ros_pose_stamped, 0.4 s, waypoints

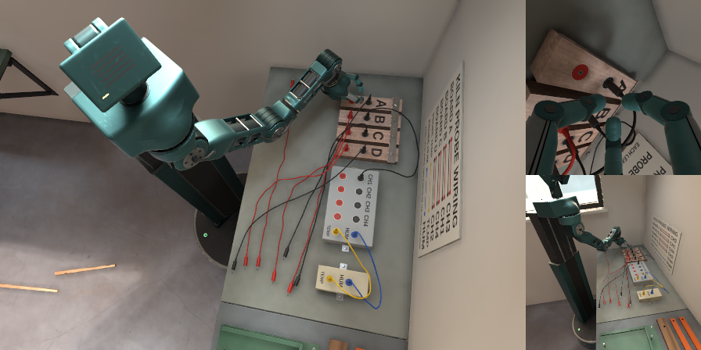R 179 586 90, 47 51 -72, 54 47 69, 22, tips 0 -19 152, 17 10 152, -17 10 152. Base. Camera 550 -42 1247, -33 15 -93, 70 70 -14
pose: {position: {x: 0.1790, y: 0.5857, z: 0.0902}, orientation: {x: 0.370, y: 0.850, z: 0.355, w: 0.122}}
gripper: {position: 0.0220}
thumb: {thumb_x: 0.0000, thumb_y: -0.0187, thumb_z: 0.1519}
index: {index_x: 0.0173, index_y: 0.0100, index_z: 0.1525}
middle: {middle_x: -0.0167, middle_y: 0.0096, middle_z: 0.1519}
base: {forward: 0.0000, left: 0.0000, turn_left: 0.000}

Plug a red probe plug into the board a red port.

pose: {position: {x: 0.1481, y: 0.5667, z: 0.1117}, orientation: {x: 0.488, y: 0.809, z: 0.327, w: 0.030}}
thumb: {thumb_x: 0.0000, thumb_y: -0.0195, thumb_z: 0.1525}
index: {index_x: 0.0167, index_y: 0.0096, index_z: 0.1525}
middle: {middle_x: -0.0171, middle_y: 0.0098, middle_z: 0.1515}
